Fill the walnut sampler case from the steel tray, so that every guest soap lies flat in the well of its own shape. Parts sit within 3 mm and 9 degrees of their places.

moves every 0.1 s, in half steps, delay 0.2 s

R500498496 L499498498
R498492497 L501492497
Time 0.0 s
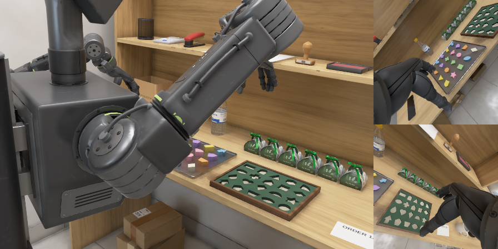C519 R549551488500600500582500558081t513490603i518589604m503590605r489590602l476588586e532504397 L450577538500600499418499442081t513510603i518411604m503410605r489410602l476412586e365564507

R499478498e499482503 L501478497e501480502
R499460498e499464503 L500460496e501462502
R501446497e499448503 L498444497e500448500
R500442496e501446502 L498440497e500444500
R500448496e501446502 L499446498e499444498
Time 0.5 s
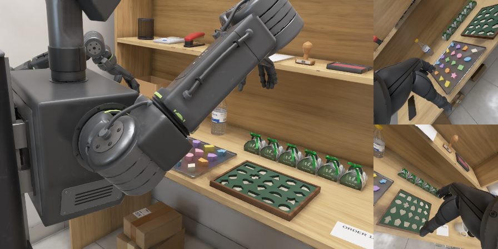C519 R549547488500600500582500558081t513490603i518589604m503590605r489590602l476588586e532499397 L450573538500600499418499442081t513510603i518411604m503410605r489410602l476412586e365560508

R498464497e501462502 L501464497e499458498
hold
hold
R501496497
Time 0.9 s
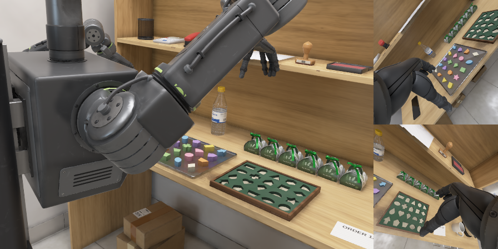C519 R549540488500600500582500558081t513490603i518589604m503590605r489590602l476588586e532492397 L450565538500600499418499442081t513510603i518411604m503410605r489410602l476412586e365552507

hold
hold
hold
R498498497
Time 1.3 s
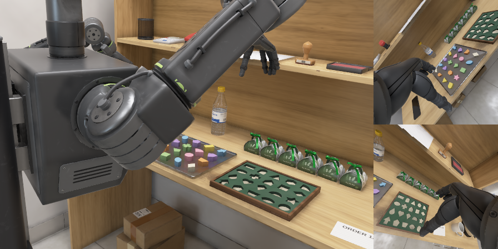C519 R549539488500600500582500558081t513490603i518589604m503590605r489590602l476588586e532492397 L450565538500600499418499442081t513510603i518411604m503410605r489410602l476412586e365552507

R493502499503500505500
R478506506510504517500
R454512517521508537500e508506498
R429514529533514557500e511508496
R403510539542524582500e516512491
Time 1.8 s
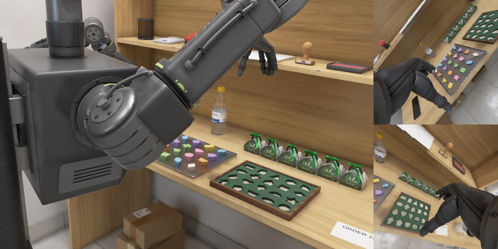C519 R544541490488599507583506556081t513490603i518589604m503590605r489590602l476588586e533493397 L450565538500600499418499442081t513510603i518411604m503410605r489410602l476412586e365552507

R381496545549534606500e524520489
R369472549552546632500e528524484
R372442550550560653500e531528482
R389410547543572678500e534532479
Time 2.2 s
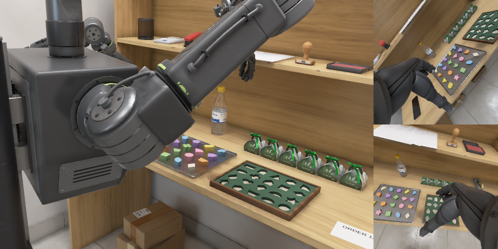C519 R523539499441571538579541546081t513490603i518589604m503590605r489590602l476588586e536495395 L450565538500600499418499442081t513510603i518411604m503410605r489410602l476412586e365552507

R422384542534582697500e537538477
R468372532522590717500e540542473
R519378521507594731500
R562406508493594743500
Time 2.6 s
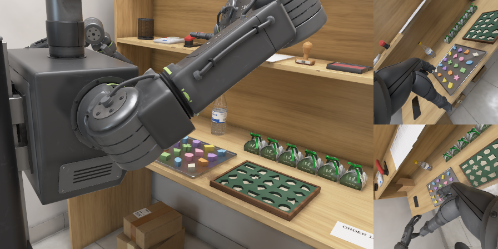C519 R511518508439482577517592534081t513490603i518589604m503590605r489590602l476588586e541499392 L450565538500600499418499442081t513510603i518411604m503410605r489410602l476412586e365552507

R595448492483592746500
R611502476474590747500
R610554458469590741500
R593600440463590730500
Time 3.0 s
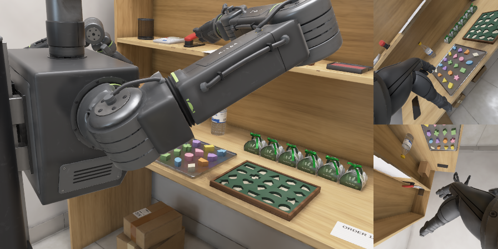C519 R526508508524462589431558543081t513490603i518589604m503590605r489590602l476588586e546506386 L450565538500600499418499442081t513510603i518411604m503410605r489410602l476412586e365552507

R564630422458590714500
R532644406454590694500
R503646395451588673500
R478634388449584649500
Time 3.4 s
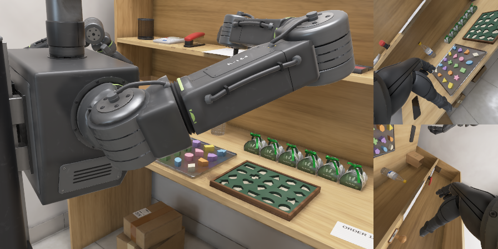C519 R540529497564546562441477578081t513490603i518589604m503590605r489590602l476588586e551513381 L450565538500600499418499442081t513510603i518411604m503410605r489410602l476412586e365552507

R462616388448576624500
R456592394451566599500
R457568407457554578500
R464548424463542556500
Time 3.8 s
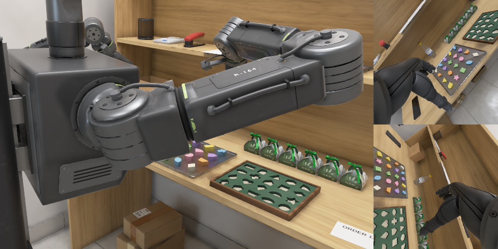C519 R534551478525595521502478598081t513490603i518589604m503590605r489590602l476588586e553518377 L450565538500600499418499442081t513510603i518411604m503410605r489410602l476412586e365552507

R472530447472528536500e504510495
R484516468484516521500e503510501
L499498498
hold
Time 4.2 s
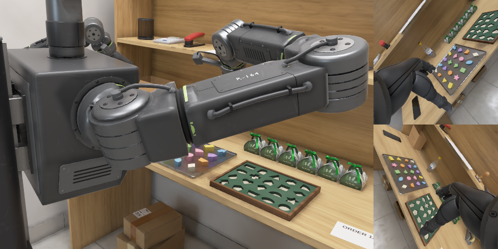C519 R529558468501600501525498597081t513490603i518589604m503590605r489590602l476588586e554519375 L450565538500600499418499442081t513510603i518411604m503410605r489410602l476412586e365552507

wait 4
R500498496
R499498494
hold
hold
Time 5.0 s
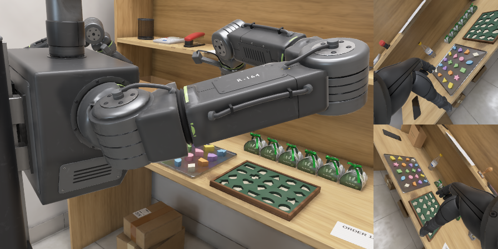C519 R528559467500600500526500597081t513490603i518589604m503590605r489590602l476588586e554520375 L450565538500600499418499442081t513510603i518411604m503410605r489410602l476412586e365552507

hold
hold
B502503502
B506511506
B512522512
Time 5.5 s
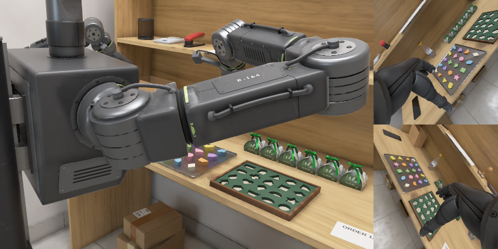C519 R528558467500600501525499597081t513490603i518589604m503590605r489590602l476588586e554520376 L450565538500600500418500442081t513510603i518411604m503410605r489410602l476412586e365552508

B518533518
R496500509497500499500 B523543524
B527552528
B530557531
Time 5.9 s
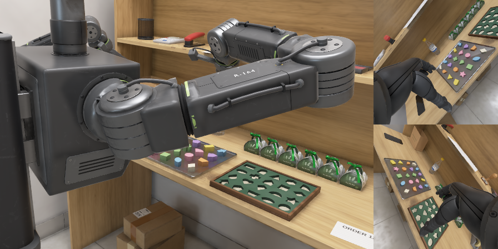C519 R522559489500600500520500598081t513490603i518589604m503590605r489590602l476588586e554520395 L440565555500600500422499438081t513510603i518411604m503410605r489410602l476412586e358552518

B531560533
B531561533
B531560532
B529556530
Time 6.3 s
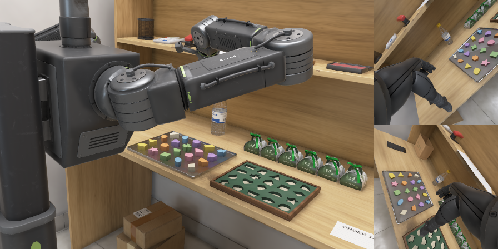C519 R511559520500600500512500599081t513490603i518589604m503590605r489590602l476588586e549519432 L424565579500600499427499432081t513510603i518411604m503410605r489410602l476412586e344552537

B526550528
B522541523
B517531517
B511520511
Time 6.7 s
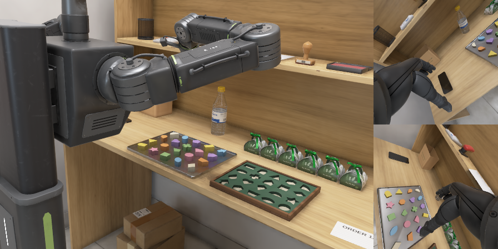C519 R498559549500600499504501600081t513490603i518589604m503590605r489590602l476588586e543519464 L406565602500600499433499426081t513510603i518411604m503410605r489410602l476412586e330552552

hold
hold
hold
hold
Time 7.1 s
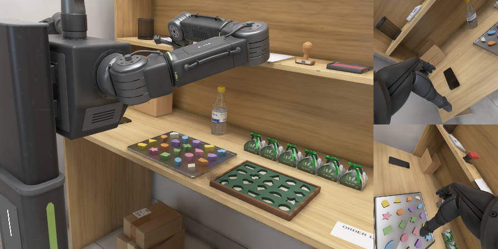C519 R495558555500600500502500600081t513490603i518589604m503590605r489590602l476588586e542520472 L402565606500600499434500425081t513510603i518411604m503410605r489410602l476412586e327552556

hold
hold
hold
hold
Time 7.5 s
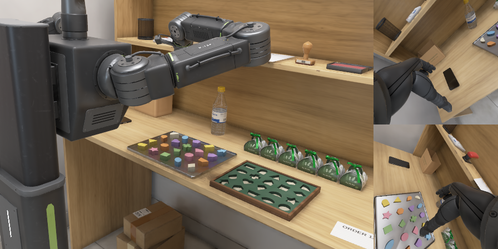C519 R495558555500600500502500600081t513490603i518589604m503590605r489590602l476588586e541519472 L402565606500600499434499425081t513510603i518411604m503410605r489410602l476412586e327552556

hold
hold
hold
hold
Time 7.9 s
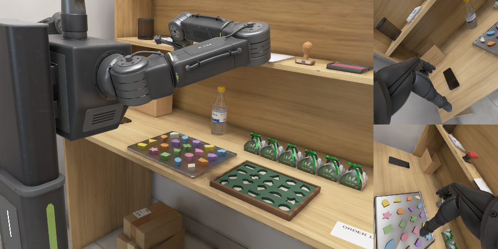C519 R495558555500600500502500600081t513490603i518589604m503590605r489590602l476588586e541519472 L402565606500600499434499425081t513510603i518411604m503410605r489410602l476412586e327552556

Rr500499500
Ri501500500m501500500r500483501l501493503
Ri502500500r501456489l503469505
Rm502500500r502448464l506449488
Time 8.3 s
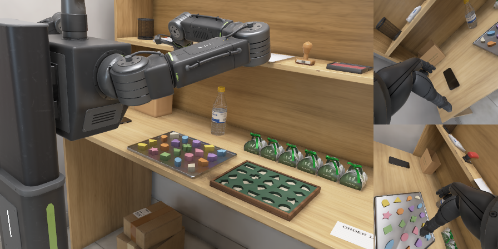C519 R495558555500600500502500600081t513490603i518589604m504590605r489585603l477586587e541519472 L402565606500600499434499425081t513510603i518411604m503410605r489410602l476412586e327552556

Rr502466456l505456464
Rr501489468l504480461
Rl500498478
Rr500500496l500501493
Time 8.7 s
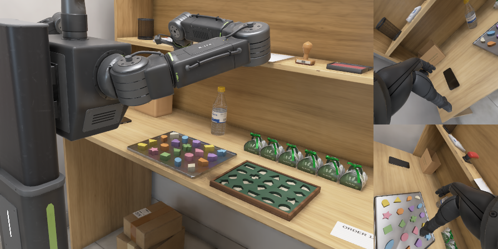C519 R495558555500600500502500600081t513490603i520589604m505590605r492534560l483532557e541519472 L402565606500600499434499425081t513510603i518411604m503410605r489410602l476412586e327552556

R501500497t500502501i500494501m500497500r500500498
R497508499500496500500t500508501i500489501m500492500
R492520502500492500500t500511501i500486501m500488500
R481544511500484500500t500512500i500488500m500488500
R472568520501476502500t500512500i500489500m500488500
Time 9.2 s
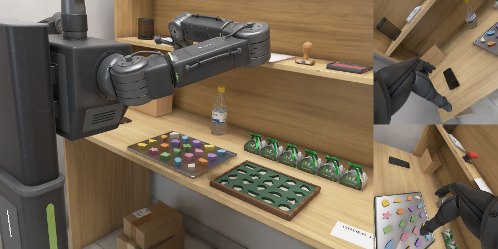C519 R495559555500600500501500600074t513495604i520580605m505584605r492533556l482533551e542520473 L402565606500600499434499425081t513510603i518411604m503410605r489410602l476412586e327552556

R463590528501466502500t500512500i500495500m500488500
R457606534503462501500t500507500i500495500m500495500
R455616535502460499500t500505500m500495500e487566551
R453624534502458499500t500504500m500498500l500500499e485570550
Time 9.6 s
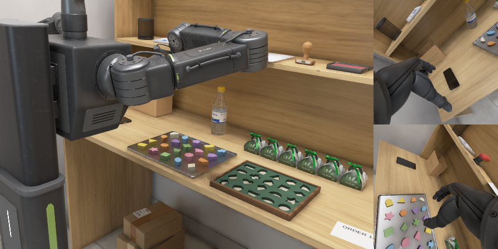C519 R490570559500600499487501599046t513510604i520568606m505568605r492533556l482533551e541528478 L402565606500600499434499425081t513510603i518411604m503410605r489410602l476412586e327552556

R453626534501458502500t500513498i500494499m500493498r500500498l500500498e479568551
R453628534501458502500t500501500i500499500m500499500r500501500l500500499
R454632536503458501500l500500501
R454632536503458501500r500500501l500500501
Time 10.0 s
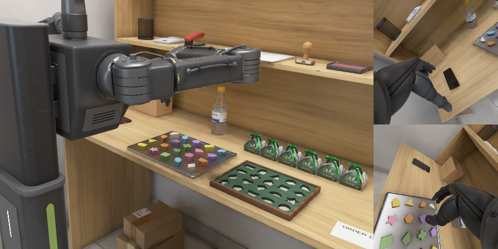C519 R483590565500600499464501593032t513519604i520563605m505563604r492533555l482533549e538539487 L402565606500600499434499425081t513510603i518411604m503410605r489410602l476412586e327552556

R456630532503460501500
R459620530503464501500
R469598522502472499500e458558535
R480572514502482499500e466544526
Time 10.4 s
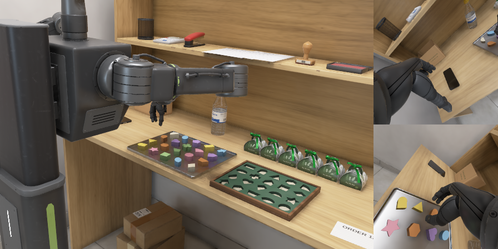C519 R475612572500600499443500582038t513514604i520565606m505565605r492534556l482533550e531553496 L402565606500600499434499425081t513510603i518411604m503410605r489410602l476412586e327552556

R490542506e480524514
R496520500e491512505
hold
hold
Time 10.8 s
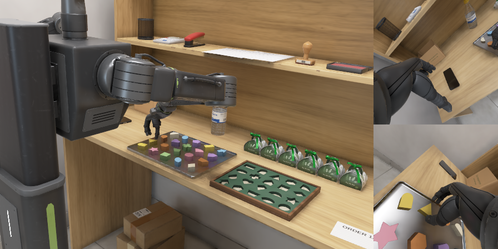C519 R472624574500600500435500576038t513514604i520565606m505565605r492534556l482533550e527558499 L402565606500600499434499425081t513510603i518411604m503410605r489410602l476412586e327552556

hold
R501510497t500503500i500497500m500497500
R501522497t500509500i500491500m500492500
R501526497500498500500t500503500i500499500m500499500
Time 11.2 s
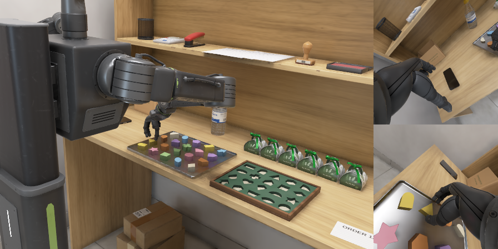C519 R472625574500600500435500576037t513514604i520564606m505565605r492534556l482533550e527558499 L402565606500600499434499425081t513510603i518411604m503410605r489410602l476412586e327552556

R499520498t500507499i500497499m500497499r500500499l500500499
Rt500503500i500495500m500495500r500501500l501500500
Rt500503500i500495500m500495500r500501500
Rt500498500i500498500m500496500
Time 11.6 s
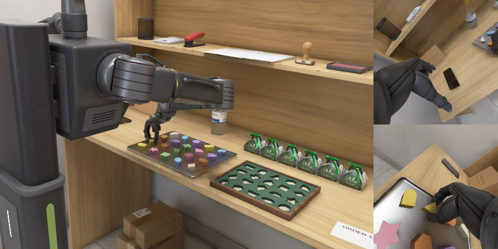C519 R472628574500600500434500575025t513521604i520558605m505559605r492534555l482533550e526561499 L402565606500600499434499425081t513510603i518411604m503410605r489410602l476412586e327552556

Rt500503499m500500499
Rt501509498i500498499m500498499r500500498l500500499
Rt501513497i499495499m500497499l500500498
Rm500495499r500500498
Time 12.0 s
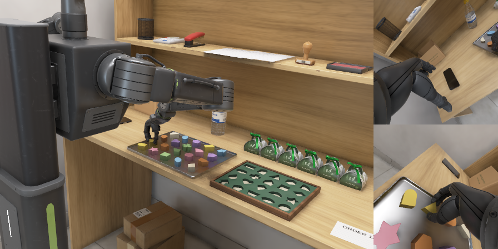C519 R471628574500600500434500575023t513522604i520557605m505557605r492534555l483533550e526561499 L402565606500600499434499425081t513510603i518411604m503410605r489410602l476412586e327552556

R501496497i499493499r500500498l500500498
R501484497i499493498m500494498r500500498l500500498
R502468496r500500498
R511456491500504500500r500500498l501500498
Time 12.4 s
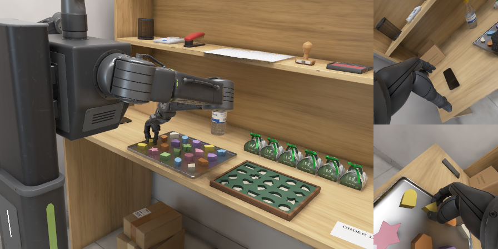C519 R472627574500600500434500575020t513523604i520556605m505556605r492534552l482533547e526561499 L402565606500600499434499425081t513510603i518411604m503410605r489410602l476412586e327552556

R525452483500510500500
R558460465500522500500r500500498l500500498
R591470446500534500500e563468425
R620480427501544502500m500496499r500500498l500501498
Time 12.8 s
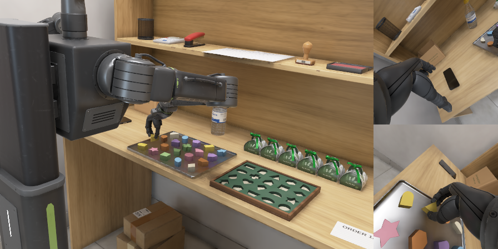C519 R477620571500600500440500580020t513523604i520556605m505556605r492534550l482533545e530556496 L402565606500600499434499425081t513510603i518411604m503410605r489410602l476412586e327552556

R635486419501550502500
R642490415500554500500
R644492414500554500500m500495498r500501499l500501499
R646494413497554499500e540488372
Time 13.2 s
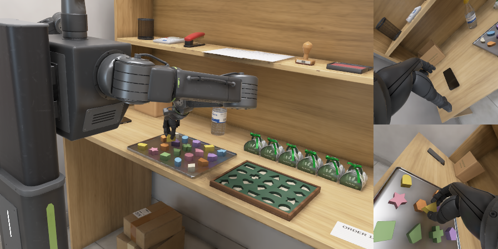C519 R496618560500600501461499592020t513523604i520556605m505556605r492534548l482534543e542553477 L402565606500600499434499425081t513510603i518411604m503410605r489410602l476412586e327552556

R646496413498554501500e529488373
R649498413498556501500e519488379
R649500413500556500500r499501499e510490384
R648502412499556498500e503488392
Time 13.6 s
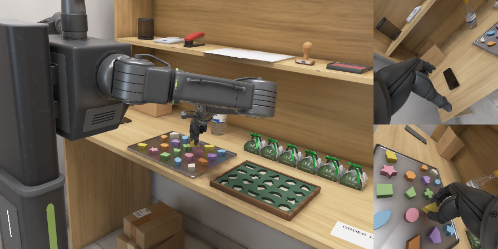C519 R519617546499600501491499600020t513523604i520556605m505556605r492535547l482535543e548552456 L402565606500600499434499425081t513510603i518411604m503410605r489410602l476412586e327552556

R648504412499554498500
R646504413499554498500
R647506414499554498500
R647506414499556498500
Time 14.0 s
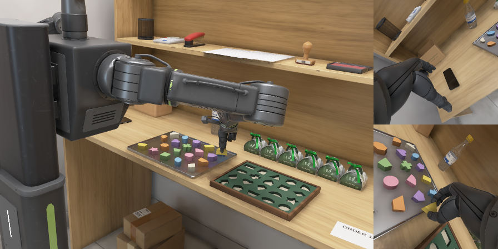C519 R547618530500600501526499597020t513523604i520556605m505556605r491536547l482535543e547550438 L402565606500600499434499425081t513510603i518411604m503410605r489410602l476412586e327552556

R645508415500554500500
R639510417500552500500
R627512423500548500500e493494472
R596514443499538498500
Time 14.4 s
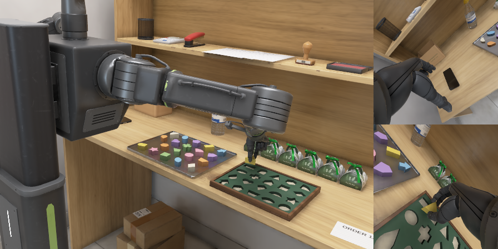C519 R570619517499600501553500585020t513523604i520556605m505556605r491536547l482535543e545550428 L402565606500600499434499425081t513510603i518411604m503410605r489410602l476412586e327552556

R565516461499524498500
R532512480499512498500
hold
hold
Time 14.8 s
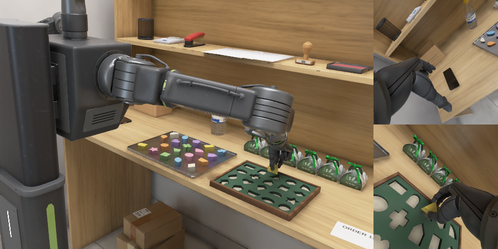C519 R581622510500600500565500576020t513523604i520556605m505556605r491536547l482535543e545549426 L402565606500600499434499425081t513510603i518411604m503410605r489410602l476412586e327552556

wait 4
R498500501
hold
hold
hold
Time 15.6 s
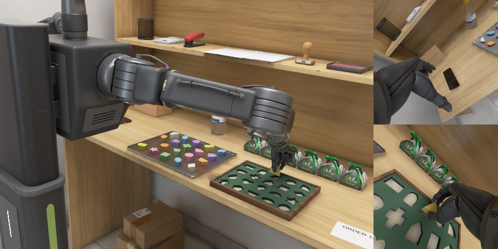C519 R581622510500600500565500576020t513523604i520556605m505556605r491536547l482535543e545550426 L402565606500600499434499425081t513510603i518411604m503410605r489410602l476412586e327552556

R499504498501496502500
R500508496501492502500
R500514496501492502500
R501518497
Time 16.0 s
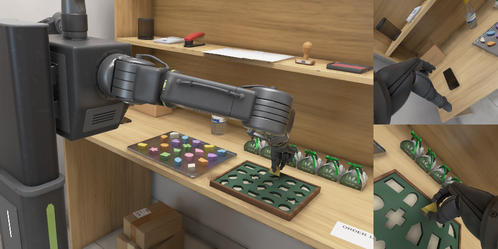C519 R581623510499600501564500577020t513523604i520556605m505556605r491536547l482535543e545550426 L402565606500600499434499425081t513510603i518411604m503410605r489410602l476412586e327552556

R499520498
R499520498
R499514498
hold
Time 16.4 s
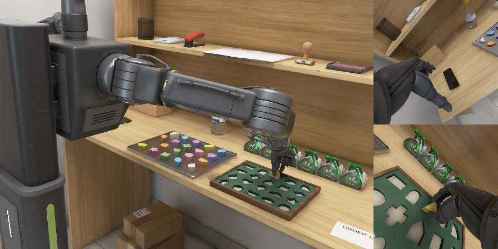C519 R581626510499600501562500578020t513523604i520556605m505556605r491536547l482535543e545551427 L402565606500600499434499425081t513510603i518411604m503410605r489410602l476412586e327552556

hold
hold
hold
R499500498t500505499i500497500m500498500
R499502498t499500500i500499500m500499500
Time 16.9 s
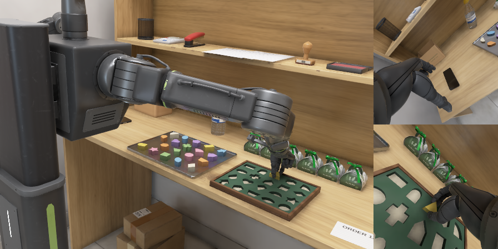C519 R581627510499600501562500578020t513523604i520556605m505556605r491536547l482535543e545551427 L402565606500600499434499425081t513510603i518411604m503410605r489410602l476412586e327552556

Rt500499500i500501500m500501500
Rt500499500i500502500m500502500
Rt501498500i500503500m500503500
R499496498t500497500i500503500m500503500
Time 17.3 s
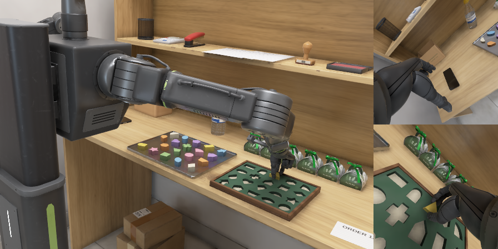C519 R581628510499600501562500578024t512521604i520557605m505558605r491536547l482535543e545551427 L402565606500600499434499425081t513510603i518411604m503410605r489410602l476412586e327552556

R499486498t500494500i499507500m500507500r500500502l500499503
R499476498t500494500i500506500r500499503
R495466503r500498506l500498505
R486462508m500501500r500500504l500500503
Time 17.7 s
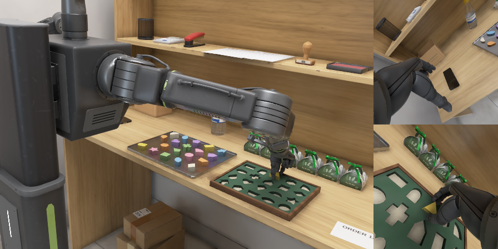C519 R581625510499600501562500578037t513515604i520564606m505565605r491535549l482534545e545551426 L402565606500600499434499425081t513510603i518411604m503410605r489410602l476412586e327552556

R463464523r500500503l500500502
R445472536r500500502l501500501
R450484533l501500501
R470492520r500500502l500500501
